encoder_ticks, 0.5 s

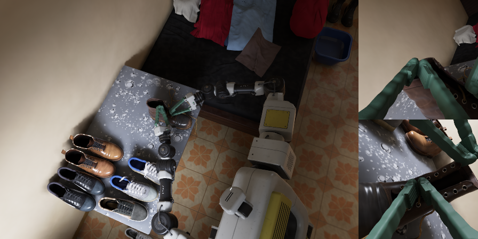R joints 98 85 -77 103 -1 27 14, 677 -410 109, 66 71 -23, 50 -18 85, 1. L joints 111 -15 -85 59 10 -13 -158, 731 -380 195, 53 -85 5, -58 -40 -71, 0. Torso joints 208. Camera 352 135 1540, 17 -34 -93, -93 -38 -4
3169,3012,1168,3225,2035,2355,2205,1,3308,1878,1076,2725,2159,1897,256,0,208

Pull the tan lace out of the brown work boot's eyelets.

3169,3041,1175,3239,2033,2370,2214,2,3303,1878,1071,2718,2156,1902,255,0,207
